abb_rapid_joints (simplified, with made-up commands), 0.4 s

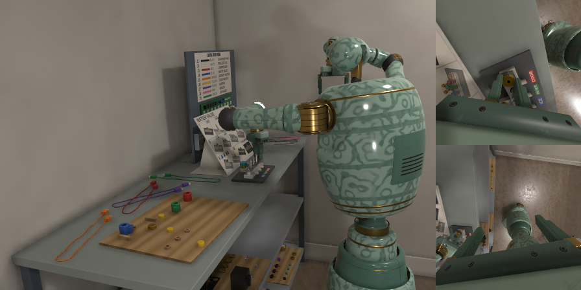R joints 139 50 -95 107 -108 135 -135, 408 -237 332, 0 0 -100, -57 -82 0, 110. L joints 97 35 -92 98 120 -103 7, 509 147 66, 0 -2 -100, -100 -1 0, 24. Torso joints 285. Base. Camera -853 1180 537, 83 -50 -23, -53 -85 -6
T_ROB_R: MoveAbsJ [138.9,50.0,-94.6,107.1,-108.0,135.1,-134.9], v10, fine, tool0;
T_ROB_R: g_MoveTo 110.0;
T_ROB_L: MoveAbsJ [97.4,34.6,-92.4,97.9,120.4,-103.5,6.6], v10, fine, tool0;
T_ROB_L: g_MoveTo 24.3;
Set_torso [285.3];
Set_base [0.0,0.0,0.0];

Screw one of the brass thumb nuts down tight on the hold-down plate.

T_ROB_L: MoveAbsJ [98.4,34.5,-93.8,97.9,120.4,-102.5,12.9], v20, fine, tool0;
T_ROB_L: g_MoveTo 37.6;
Set_base [0.1,0.1,0.0];
